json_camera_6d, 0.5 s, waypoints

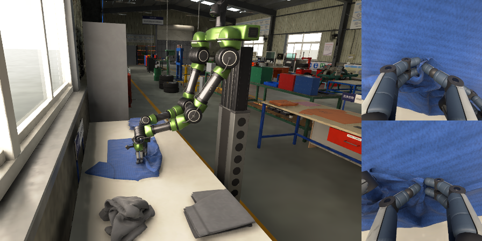R -260 245 1699, -3 96 29, -3 -29 96, 7, tips 0 -11 143, 12 13 145, -12 13 145. L -280 272 1600, -3 96 28, -37 -27 89, 1, tips 0 8 142, 12 -10 145, -12 -10 144. Base. Camera 746, 3 -96 -28
{"right": {"position": [-0.260, 0.245, 1.699], "rotation": [-0.999, -0.023, -0.038, -0.030, -0.287, 0.957], "gripper": 0.007, "thumb": [0.000, -0.011, 0.143], "index": [0.012, 0.013, 0.145], "middle": [-0.012, 0.013, 0.145]}, "left": {"position": [-0.280, 0.272, 1.600], "rotation": [-0.929, 0.079, -0.362, -0.369, -0.273, 0.889], "gripper": 0.001, "thumb": [0.000, 0.008, 0.142], "index": [0.012, -0.010, 0.145], "middle": [-0.012, -0.010, 0.144]}, "base": [0.000, 0.000, 0.000]}

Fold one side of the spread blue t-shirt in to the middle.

{"right": {"position": [-0.260, 0.245, 1.699], "rotation": [-0.999, -0.023, -0.038, -0.030, -0.288, 0.957], "gripper": 0.000, "thumb": [0.000, 0.006, 0.135], "index": [0.012, -0.001, 0.140], "middle": [-0.012, -0.002, 0.140]}, "left": {"position": [-0.280, 0.272, 1.600], "rotation": [-0.929, 0.079, -0.362, -0.369, -0.273, 0.889], "gripper": 0.000, "thumb": [0.000, 0.004, 0.140], "index": [0.012, -0.005, 0.143], "middle": [-0.012, -0.005, 0.143]}, "base": [0.000, 0.000, 0.000]}
